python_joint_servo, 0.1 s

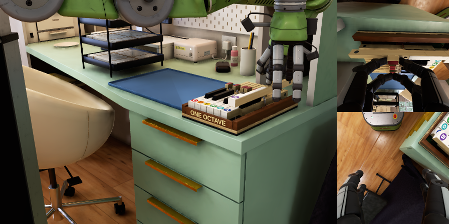R joints -32 29 41 38 127 138 69, 554 94 176, 0 0 -100, 0 100 0, 126, tips 18 -74 147, 18 74 147, -18 74 147, -18 -74 147. L joints 12 33 48 4 26 -128 86, 541 386 116, -37 27 -89, -59 -81 0, 19, tips 19 18 146, 18 -17 145, -18 -5 140, -18 5 141. Torso joints 682. Base. Camera 472 -701 407, -19 92 -35, 98 19 -3
right.servo_j([-0.553, 0.505, 0.724, 0.657, 2.221, 2.414, 1.204])
right.gripper.move(0.126)
right.move_thumb(0.018, -0.074, 0.147)
right.move_index(0.018, 0.074, 0.147)
right.move_middle(-0.018, 0.074, 0.147)
right.move_ring(-0.018, -0.074, 0.147)
left.servo_j([0.215, 0.575, 0.839, 0.063, 0.445, -2.240, 1.502])
left.gripper.move(0.019)
left.move_thumb(0.019, 0.018, 0.146)
left.move_index(0.018, -0.017, 0.145)
left.move_middle(-0.018, -0.005, 0.140)
left.move_ring(-0.018, 0.005, 0.141)
torso.move(0.682)
base.move(0.000, 0.000, 0.000)

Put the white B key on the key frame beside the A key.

left.servo_j([0.214, 0.575, 0.834, 0.065, 0.444, -2.236, 1.501])
left.gripper.move(0.004)
left.move_thumb(0.019, -0.008, 0.133)
left.move_index(0.017, 0.021, 0.123)
left.move_middle(-0.018, 0.017, 0.127)
left.move_ring(-0.018, -0.017, 0.127)
